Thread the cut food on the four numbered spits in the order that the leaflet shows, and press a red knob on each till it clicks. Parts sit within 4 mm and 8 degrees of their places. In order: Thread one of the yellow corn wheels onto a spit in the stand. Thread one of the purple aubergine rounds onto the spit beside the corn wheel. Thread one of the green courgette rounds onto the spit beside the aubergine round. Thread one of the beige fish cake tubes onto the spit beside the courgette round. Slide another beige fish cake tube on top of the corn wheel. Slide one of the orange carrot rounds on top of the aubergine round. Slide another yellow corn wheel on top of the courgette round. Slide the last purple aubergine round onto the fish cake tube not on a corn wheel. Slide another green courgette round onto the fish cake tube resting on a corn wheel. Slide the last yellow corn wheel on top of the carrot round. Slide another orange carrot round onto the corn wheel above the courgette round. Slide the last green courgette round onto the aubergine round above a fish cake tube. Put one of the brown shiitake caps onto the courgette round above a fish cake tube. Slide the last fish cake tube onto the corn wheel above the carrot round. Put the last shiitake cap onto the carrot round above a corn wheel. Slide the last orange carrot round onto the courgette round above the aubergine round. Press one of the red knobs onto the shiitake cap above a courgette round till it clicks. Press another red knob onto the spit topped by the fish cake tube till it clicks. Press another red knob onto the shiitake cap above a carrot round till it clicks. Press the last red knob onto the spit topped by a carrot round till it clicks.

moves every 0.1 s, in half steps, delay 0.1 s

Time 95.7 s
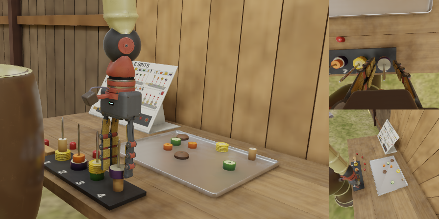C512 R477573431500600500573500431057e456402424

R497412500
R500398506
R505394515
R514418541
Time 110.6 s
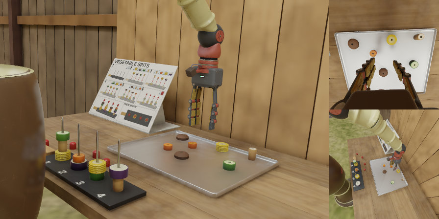C512 R540566515499600499572500431058e474431464

R588528529
R564534520
R533536509
R509528503
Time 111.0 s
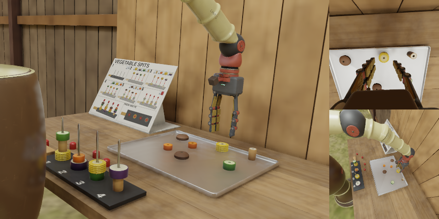C512 R554572519499600499572500431058e481446466

hold
R497498500501498499500
hold
hold
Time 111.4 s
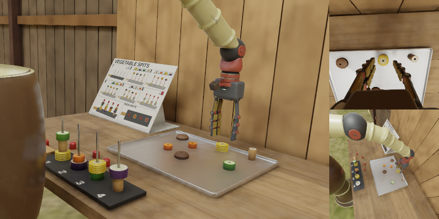C512 R554575520500600500573500431058e482449466

R496508502
R493518504
R493530504
R496534502
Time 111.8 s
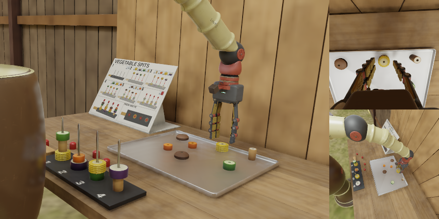C512 R554579521500600500573500431058e482453467

R497532497
R499520499501502499500
R497508497
hold
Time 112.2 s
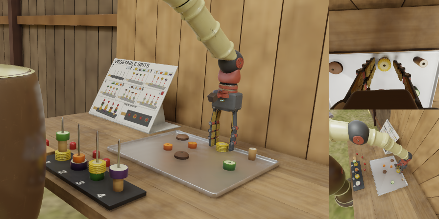C512 R554585521500600500572500431058e483457467

hold
hold
hold
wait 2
R496494499
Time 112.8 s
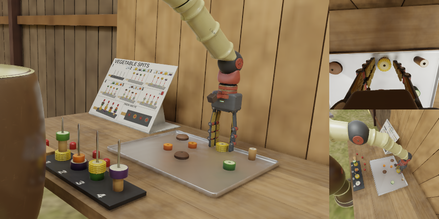C512 R553585520500600500572500431058e483457467

hold
hold
hold
R499496499500500500476
hold
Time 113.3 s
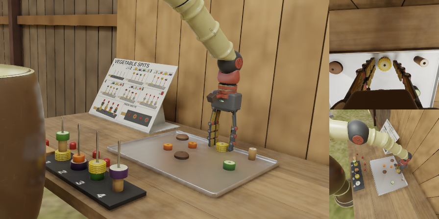C512 R553585521500600500572500431058e482457467

hold
hold
hold
hold
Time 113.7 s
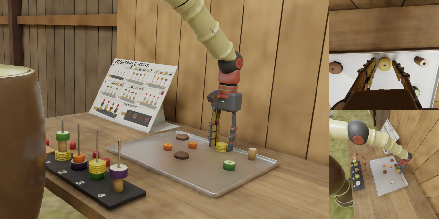C512 R553585520500600500572500431046e482457467

hold
hold
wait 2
R496494499500500500490
R496474499
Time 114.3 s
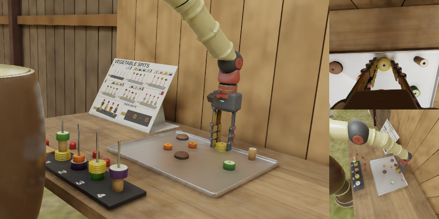C512 R553585520500600500572500431042e482457467

R496450499
R487422493
R470414482
R443426467
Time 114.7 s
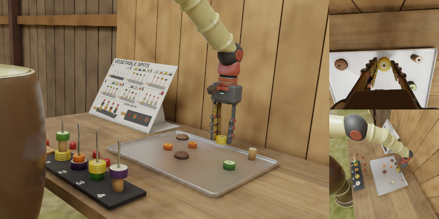C512 R552574520501600501572500431042e479443466

R417450454
R403468448
R403470448
R403474448
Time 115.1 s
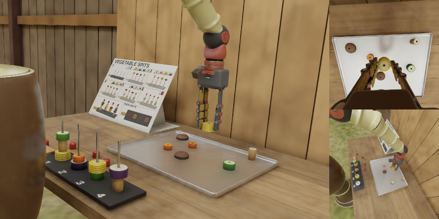C512 R537565512501600501572500431042e472427462

R401474447
R403474446
R403472446
R404474447
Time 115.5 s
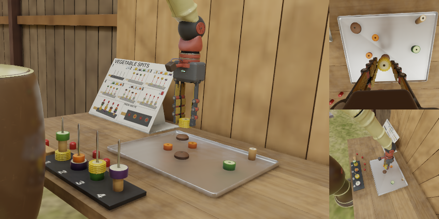C512 R517559500501600501572500431042e461411456

R404474447
R404474447
R403472448499498501500
R403474446
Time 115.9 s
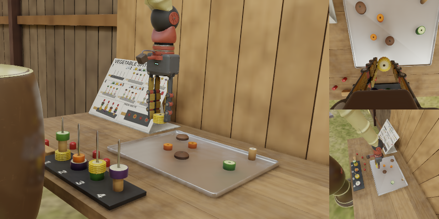C512 R497554489501600501572500431042e450399449

R404474447
R404474447
R404474447
R403478446
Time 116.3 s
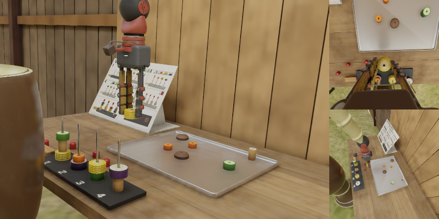C512 R473549477501600500573499431042e434387440

R404480447
R407486447
R414492451
R434496462
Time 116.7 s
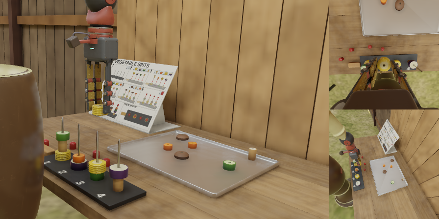C512 R455546467501600500573499431042e424382434

R454498473
R478498485
hold
hold
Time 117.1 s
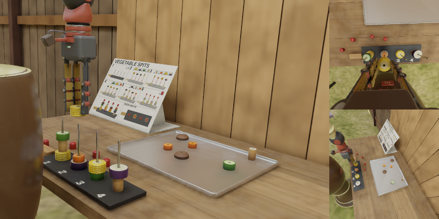C512 R445546461501600500573500432042e419380430

hold
hold
R498496496500500500500
R498504496
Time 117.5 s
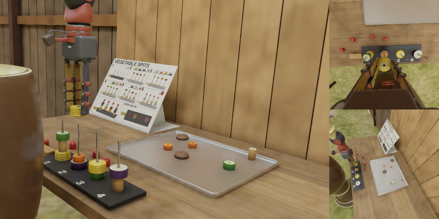C512 R445546461500600500573500431042e419380430

R501518496
R503528497
R503528497
R500528497
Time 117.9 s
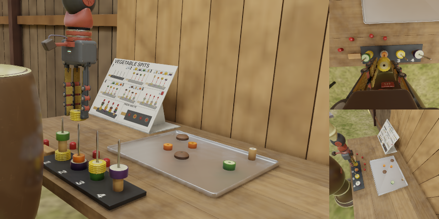C512 R445549461500600500573500431042e421382433

R498532496
R498540496
R498552496
R500558497
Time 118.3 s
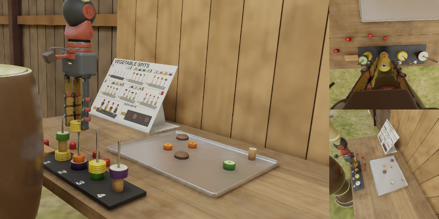C512 R445557461500600500573500431042e426388439

R500560497
R500554497
R500540497
R498524496
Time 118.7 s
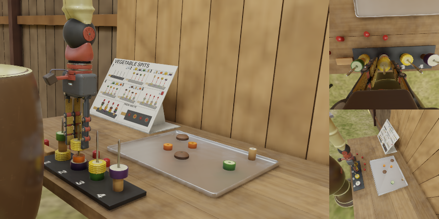C512 R445570461500600499573500431042e434398447

hold
hold
hold
hold
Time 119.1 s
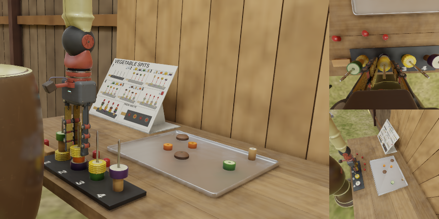C512 R445574461500600500573500431042e435401449

hold
hold
R503498497
hold
hold
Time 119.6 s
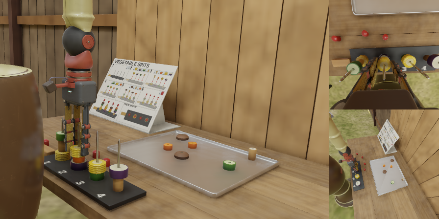C512 R445574461500600500573500431042e435401449

hold
R500498497500500500515
R500498497500500500513
hold
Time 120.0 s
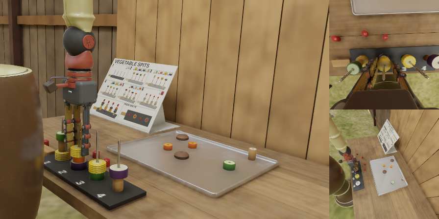C512 R445574461500600500573500431042e435401449

hold
hold
hold
hold
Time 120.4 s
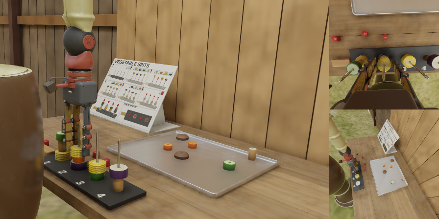C512 R445574461500600500573500431055e435401449

hold
R500486497
R500464497
R500436497
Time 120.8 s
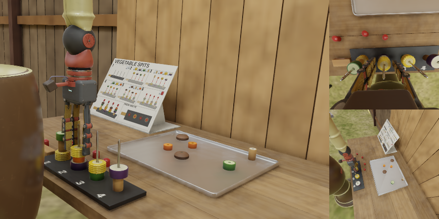C512 R445572461500600500573500431055e435401448

R500410497e445434436
R504396501e435430427
R514392508
R535420528
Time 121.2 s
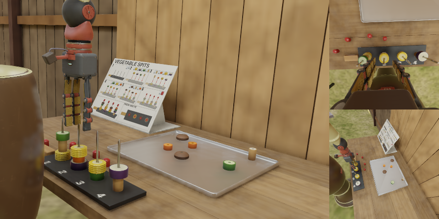C512 R446550461501600500573500431055e421384432

R562468554
R582506570
R587524574
R582528570
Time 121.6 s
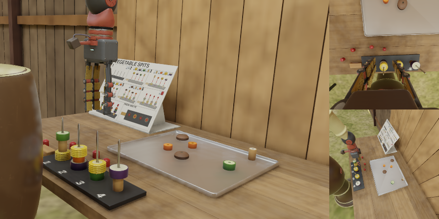C512 R462549475499600499573500431055e429387440

R578530566
R576530565
R578530566
R579532568
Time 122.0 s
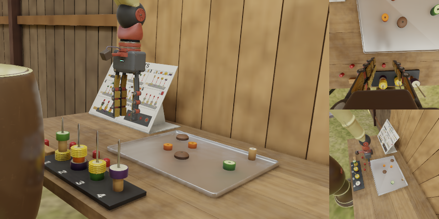C512 R476555488499600499573500431055e438395448

R581532569
R581532569
R581532569
R576534565
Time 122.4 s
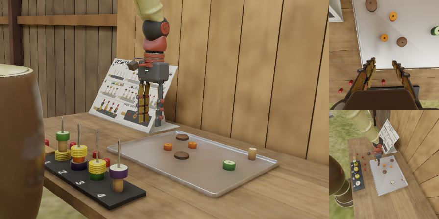C512 R493563504499600499573500431055e449407458

R572538561
R553542545
R529542525
R510530507
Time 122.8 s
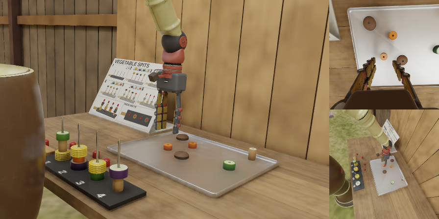C512 R507573516499600499573500431055e459424468

R500512497
hold
hold
hold
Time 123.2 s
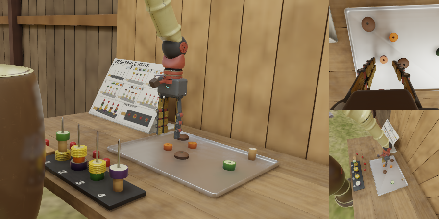C512 R507575516500600500573500431055e460425468

R499510501501502499491
R499524501
R497534500
R500536500
